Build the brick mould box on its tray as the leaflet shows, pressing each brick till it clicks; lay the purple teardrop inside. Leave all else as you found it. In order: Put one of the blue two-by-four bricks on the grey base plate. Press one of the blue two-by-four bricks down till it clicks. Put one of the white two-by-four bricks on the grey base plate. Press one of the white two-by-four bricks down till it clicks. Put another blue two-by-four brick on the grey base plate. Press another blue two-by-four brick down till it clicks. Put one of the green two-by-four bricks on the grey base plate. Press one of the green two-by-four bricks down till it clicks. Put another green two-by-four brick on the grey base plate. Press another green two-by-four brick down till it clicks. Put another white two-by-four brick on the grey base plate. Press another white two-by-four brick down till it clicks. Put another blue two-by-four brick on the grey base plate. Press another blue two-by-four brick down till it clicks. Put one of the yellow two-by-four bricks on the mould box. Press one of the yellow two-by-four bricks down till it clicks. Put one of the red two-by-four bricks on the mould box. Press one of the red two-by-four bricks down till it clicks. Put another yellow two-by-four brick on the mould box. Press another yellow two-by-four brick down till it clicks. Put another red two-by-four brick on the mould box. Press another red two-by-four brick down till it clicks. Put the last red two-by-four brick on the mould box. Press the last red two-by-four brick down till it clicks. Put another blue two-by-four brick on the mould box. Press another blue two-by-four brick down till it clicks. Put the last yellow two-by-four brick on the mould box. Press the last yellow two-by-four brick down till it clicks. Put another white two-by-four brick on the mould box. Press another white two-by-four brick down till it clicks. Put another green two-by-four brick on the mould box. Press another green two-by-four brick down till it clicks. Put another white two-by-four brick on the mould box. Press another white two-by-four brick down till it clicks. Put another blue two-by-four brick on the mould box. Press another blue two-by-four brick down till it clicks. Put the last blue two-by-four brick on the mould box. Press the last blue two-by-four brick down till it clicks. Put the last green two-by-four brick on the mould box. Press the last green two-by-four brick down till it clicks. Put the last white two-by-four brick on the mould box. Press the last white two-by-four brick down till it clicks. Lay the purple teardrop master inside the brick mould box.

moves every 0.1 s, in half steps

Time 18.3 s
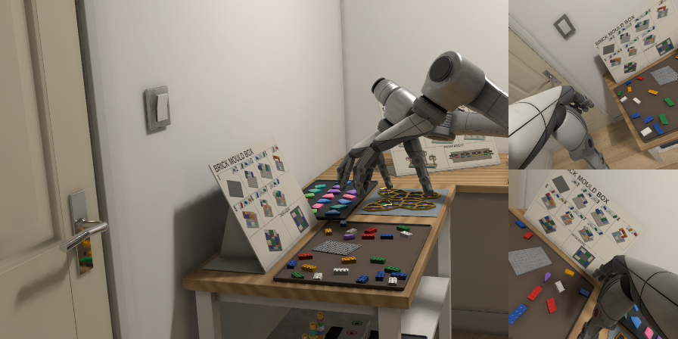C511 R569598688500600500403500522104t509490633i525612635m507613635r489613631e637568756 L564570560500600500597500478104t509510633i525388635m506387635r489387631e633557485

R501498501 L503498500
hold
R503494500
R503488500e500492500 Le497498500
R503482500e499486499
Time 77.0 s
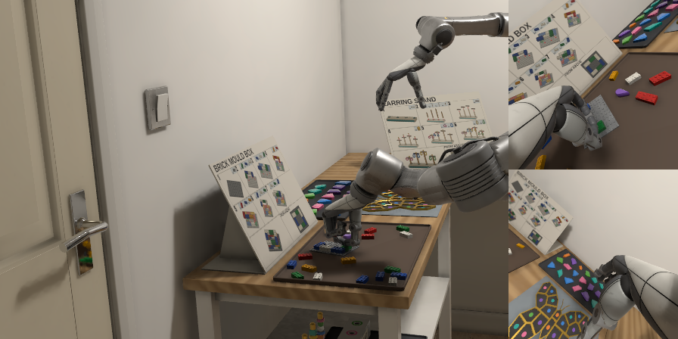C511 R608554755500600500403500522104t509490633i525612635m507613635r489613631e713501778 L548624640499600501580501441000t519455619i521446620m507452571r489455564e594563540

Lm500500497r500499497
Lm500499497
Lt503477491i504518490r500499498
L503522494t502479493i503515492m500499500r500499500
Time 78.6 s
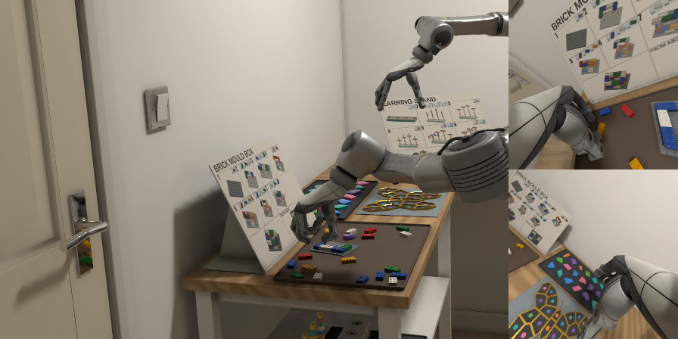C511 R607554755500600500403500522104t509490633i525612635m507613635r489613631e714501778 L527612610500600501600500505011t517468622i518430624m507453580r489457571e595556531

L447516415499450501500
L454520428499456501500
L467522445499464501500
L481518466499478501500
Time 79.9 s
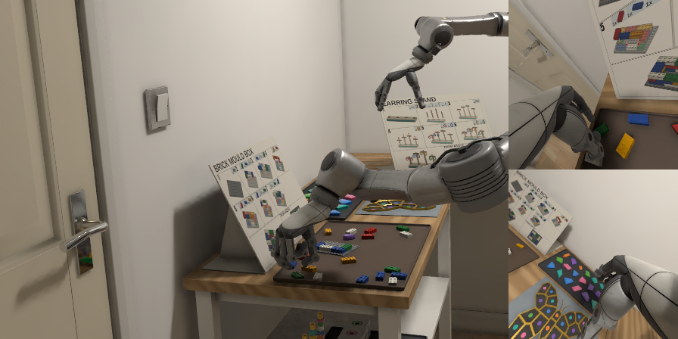C511 R607554755500600500403500522104t509490633i525612635m507613635r489613631e714501778 L517621598500600500593500538011t517468622i518430624m507453580r489457571e595562536

L500526503
L501518499
L503510497
L503506497
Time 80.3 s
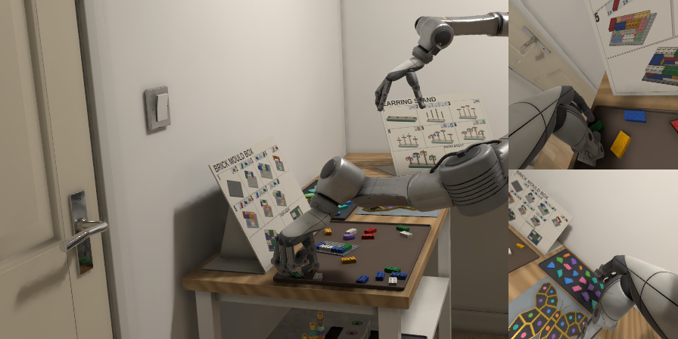C511 R607554755500600500403500522104t509490633i525612635m507613635r489613631e714501778 L517625599500600500592500538011t517468622i518430624m507453580r489457571e596563538

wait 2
L501498499
hold
Lt500499500i500502500
Lt501495500i500505500
hold
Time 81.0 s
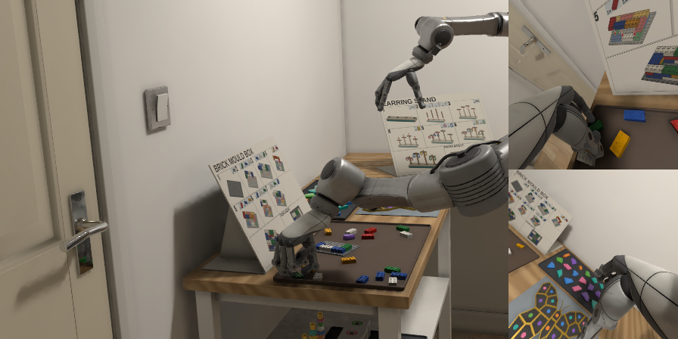C511 R607554755500600500403500522104t509490633i525612635m507613635r489613631e714501778 L517625599500600500592500538007t517466622i518433624m507453580r489457571e596564538

Lt501495500i501505500
Lt500499500i500502499
Lt500496499i500505498m500500498r500500498
Li500504498m500500496r500500497
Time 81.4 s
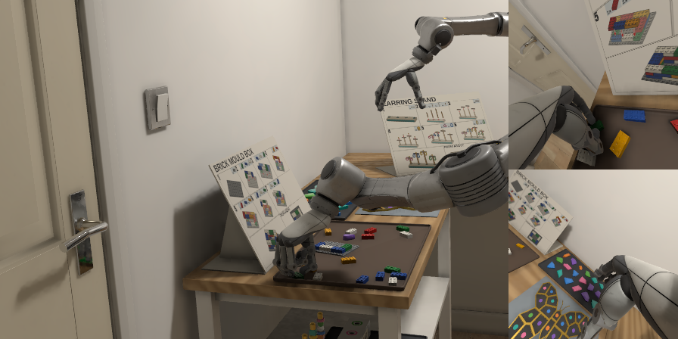C511 R607554755500600500403500522104t509490633i525612635m507613635r489613631e714501778 L517625599500600500592500538002t517463622i519436623m507453579r489457570e596564538

L501494499r500500497
L501486499m500500497r500500497
L501476499m500500497r500500497
L503468500500502500500m500500497r500500497
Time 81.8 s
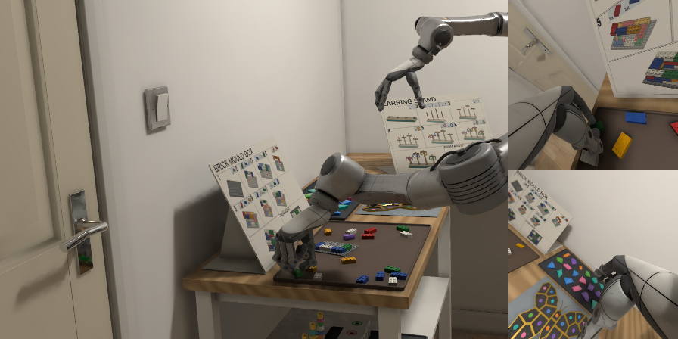C511 R607554755500600500403500522104t509490633i525612635m507613635r489613631e714501778 L517622599500600500592500538002t518463622i519437623m507453575r489457566e595563537

L508460514501510501500m500500497r500499498
L513458531501520501500
L523462553501530501500e490480501
L530468569501536501500m500499499r500499499e490484507
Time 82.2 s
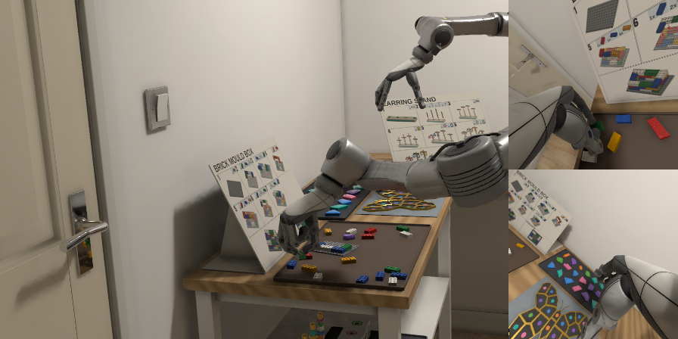C511 R607554755500600500403500522104t509490633i525612635m507613635r489613631e714501778 L520614607499600500597501523002t518463622i519437623m507453572r489456565e594559536

L532476577503538503500e491490514
L532484580504540502500
L532490580504540502500
L532496580504538502500
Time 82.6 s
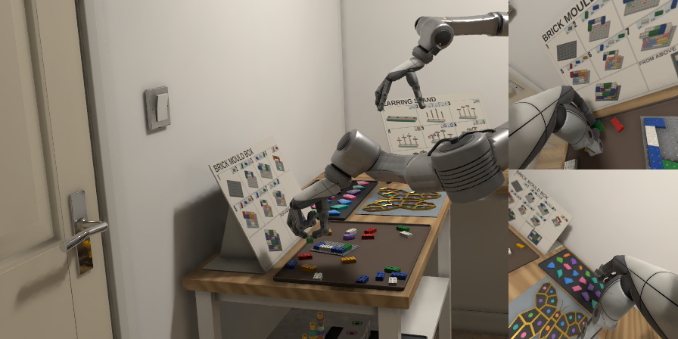C511 R607554755500600500403500522104t509490633i525612635m507613635r489613631e714500778 L527611624498600502600502495002t518463622i519437623m507452571r489455564e593558539

L532500580504538502500
L532504580504538502500e489502529
L534510579504538502500e491502531
L532516577506538500500e494508534
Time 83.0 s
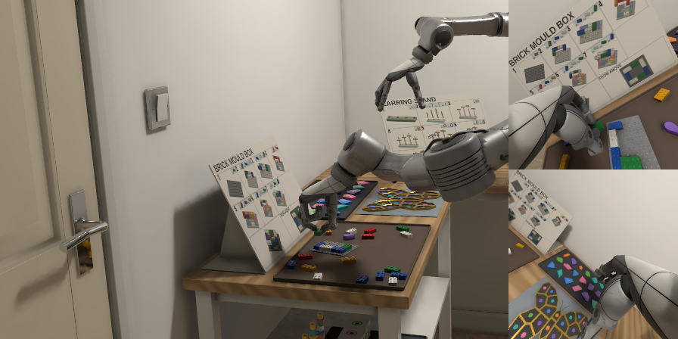C511 R607554755500600500403500522104t509490633i525612635m507613635r489613631e714501778 L533613641498600505595504468002t518463622i519437623m507452571r489455564e591559545

L529522571506538500500e496512534
L527528566506534500500e496514534
L521528549504528502500
L513526531503520500500
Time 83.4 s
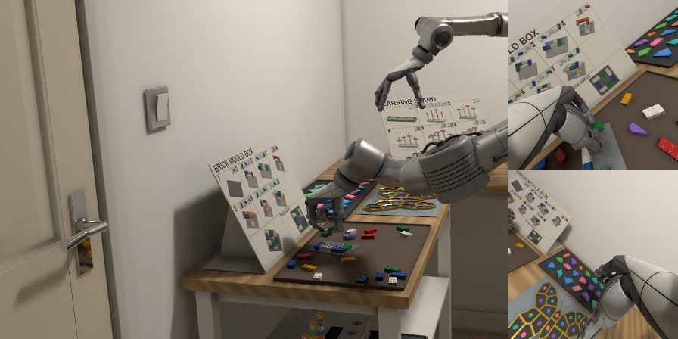C511 R607554755500600500403500522104t509490633i525612635m507613635r489613631e714501778 L538619654499600508585505447002t518463622i519437623m507452571r489455564e590561552

L507514513503510500500
hold
hold
hold
hold
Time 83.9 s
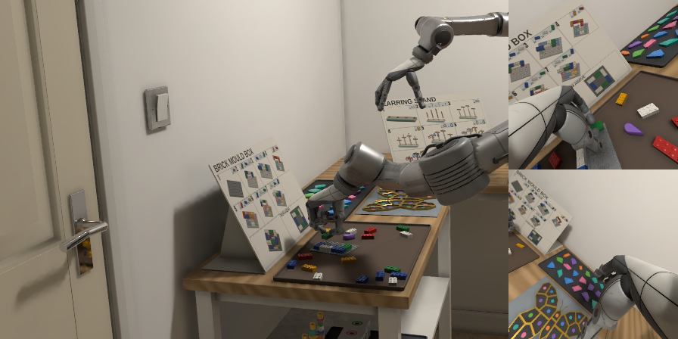C511 R607554755500600500403500522104t509490633i525612635m507613635r489613631e714501778 L539620655499600509584505445002t518463622i519437623m507452571r489455564e591562553

L499500499496502493500
L496504498489506486500
L493506498489504486500
L494508497492502488500
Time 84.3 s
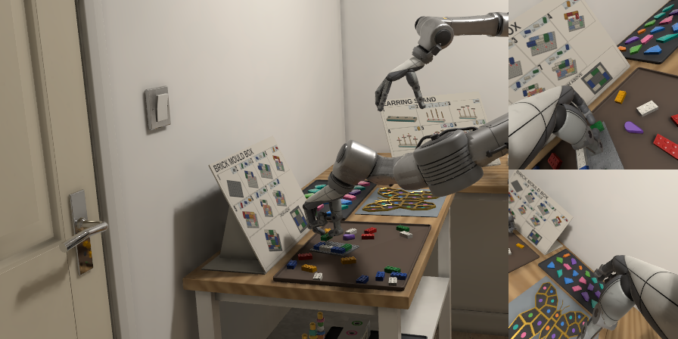C511 R607554755500600500403500522104t509490633i525612635m507613635r489613631e714501778 L538621655507600503582496443002t518463622i519437623m507452571r489455564e588558556

L497508494
L497506491
L499508493
L500508494
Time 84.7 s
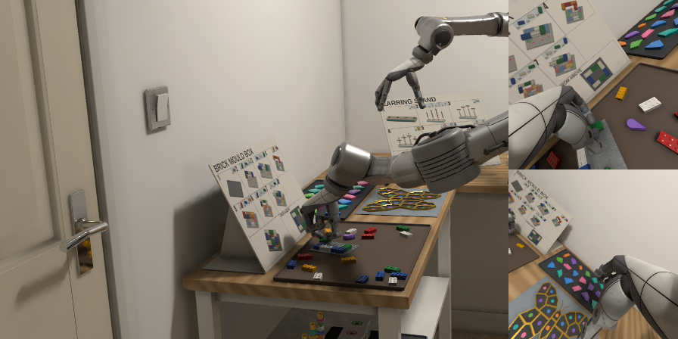C511 R607554755500600500403500522104t509490633i525612635m507613635r489613631e714501778 L537623654510600501582493443002t518463622i519437623m507452571r489455564e588558557

L503504494
L504502493
L506502492501500504500
L507500490504500507500
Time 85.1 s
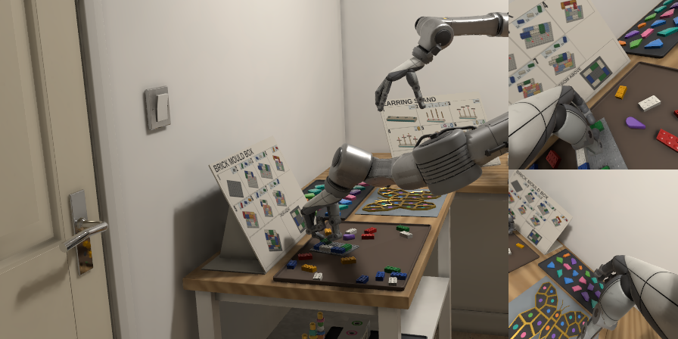C511 R607554755500600500403500522104t509490633i525612635m507613635r489613631e714501778 L538624654508600502582494443002t518463622i519436623m507452571r489455564e588559556

hold
hold
hold
hold
hold
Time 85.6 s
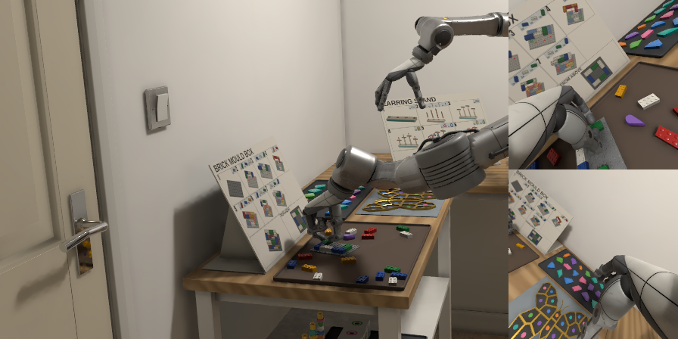C511 R607554755500600500403500522104t509490633i525612635m507613635r489613631e714501778 L538624653506600503582497443002t518462622i519436623m507452571r489455564e589560554

hold
Lt500498500i500501500
L503498497t500501500i500501500
Li500499500
L502496496501500501500
L499490496497504508500t500502500i500498500
L497484494493506513500i500498500
L499486496494506508500t500502500m500501504r500501503
